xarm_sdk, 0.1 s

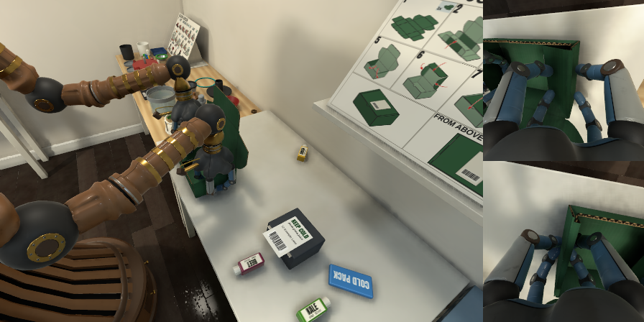R 657 -107 20, 0 0 -100, 57 82 0, 8, tips 0 -15 173, 13 4 172, 1 13 171, -13 -6 170. L 658 98 61, 0 -28 -96, -70 69 -19, 65, tips 0 45 179, 41 0 179, 1 -40 179, -48 0 179. Base. Camera 478 -599 651, 36 62 -70, 88 -47 3
right.set_servo_cartesian([656.6, -106.8, 19.9, 180.0, 0.1, 144.9])
right.set_gripper_position(35)
right.move_thumb(0.0, -14.9, 173.4)
right.move_index(12.8, 4.5, 171.6)
right.move_middle(0.8, 12.7, 171.4)
right.move_ring(-13.2, -6.0, 170.2)
left.set_servo_cartesian([657.5, 97.8, 60.7, -168.6, -11.3, -136.6])
left.set_gripper_position(285)
left.move_thumb(0.0, 44.6, 178.8)
left.move_index(40.8, -0.4, 178.5)
left.move_middle(0.7, -40.5, 178.8)
left.move_ring(-47.6, -0.5, 178.6)
base.move(0.0, 0.0, 0.0)

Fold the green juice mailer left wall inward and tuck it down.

right.set_servo_cartesian([655.2, -106.6, 11.1, 180.0, -0.1, 144.8])
right.set_gripper_position(0)
right.move_thumb(0.0, -6.1, 168.3)
right.move_index(-1.5, 0.0, 163.5)
right.move_middle(0.4, -1.7, 162.9)
right.move_ring(-2.1, 0.1, 164.1)
left.set_servo_cartesian([658.0, 98.2, 46.5, -175.7, -4.5, -135.5])
left.set_gripper_position(248)
left.move_thumb(0.0, 39.6, 177.3)
left.move_index(35.3, -0.4, 177.0)
left.move_middle(-0.2, -35.0, 176.3)
left.move_ring(-40.6, -0.5, 177.1)
base.move(0.0, 0.1, 0.0)
